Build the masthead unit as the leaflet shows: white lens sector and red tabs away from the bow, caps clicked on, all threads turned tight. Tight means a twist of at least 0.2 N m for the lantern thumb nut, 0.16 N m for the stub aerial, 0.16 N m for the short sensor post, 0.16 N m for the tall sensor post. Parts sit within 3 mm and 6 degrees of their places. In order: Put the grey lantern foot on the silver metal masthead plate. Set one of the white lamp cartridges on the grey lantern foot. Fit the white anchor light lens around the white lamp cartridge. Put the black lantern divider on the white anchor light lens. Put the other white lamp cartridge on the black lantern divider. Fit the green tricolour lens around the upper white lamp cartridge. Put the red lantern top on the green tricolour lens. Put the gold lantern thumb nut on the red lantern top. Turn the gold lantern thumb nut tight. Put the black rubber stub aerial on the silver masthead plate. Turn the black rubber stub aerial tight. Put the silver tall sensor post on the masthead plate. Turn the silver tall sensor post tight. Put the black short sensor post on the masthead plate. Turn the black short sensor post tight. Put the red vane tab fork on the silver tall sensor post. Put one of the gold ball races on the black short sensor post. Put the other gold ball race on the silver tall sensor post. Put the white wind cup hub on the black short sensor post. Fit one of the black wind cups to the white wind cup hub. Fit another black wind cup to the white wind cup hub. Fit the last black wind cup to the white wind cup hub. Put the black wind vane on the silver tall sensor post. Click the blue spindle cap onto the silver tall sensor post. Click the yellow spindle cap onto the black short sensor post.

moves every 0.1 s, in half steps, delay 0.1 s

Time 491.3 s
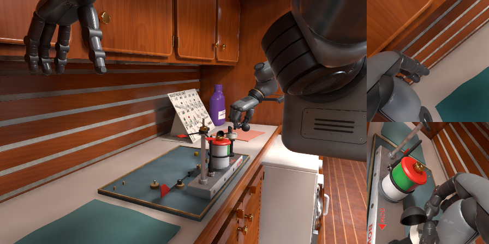C511 R554557500474596503417479448000t517537608i524551609m506545567r487542559e650466481 L455498360500600500586501450096t517513622i529394623m506393625r482393621e538454282

R501514499
R501506499
R501504499
R500506500
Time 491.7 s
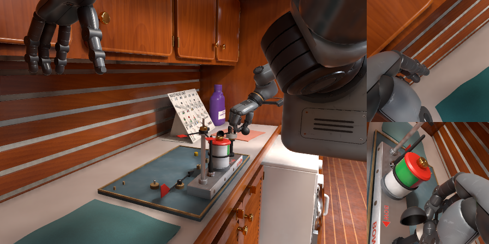C511 R554560500475597504416480450000t517537608i524551609m506545567r487542559e649466482 L455498361500600500586500450096t517513622i529394623m506393625r482393621e538454282

R499506501
R499506501
hold
hold
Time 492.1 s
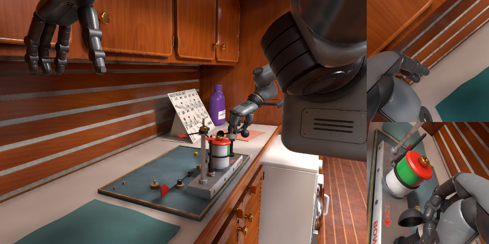C511 R554561500475597504416480450000t517537607i524551609m506545567r487542559e649467483 L455498361500600500586500450096t517513622i529394623m506393625r482393621e538454282

hold
R500494500
R500490500
R501492499499502499500
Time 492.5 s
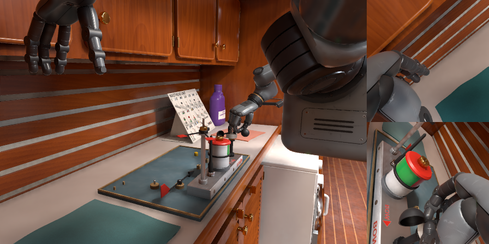C511 R554560500475597504416480450000t517537607i524551609m506545567r487542559e649467483 L455498361500600500586500450096t517513622i529394623m506393625r482393621e538454282

R503496497
R501500499497500500500
R500502500
R500504500
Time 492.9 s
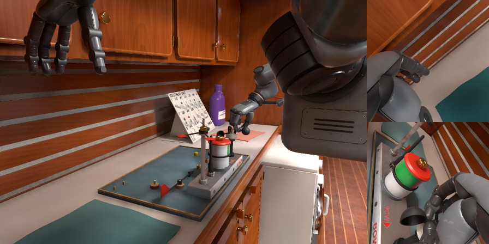C511 R554560499475597503416480450000t517537607i524551609m506545567r487542559e649466482 L455498360500600500586500450096t517513622i529394623m506393625r482393621e538454282

R500506500
R500506500
R500506500
hold
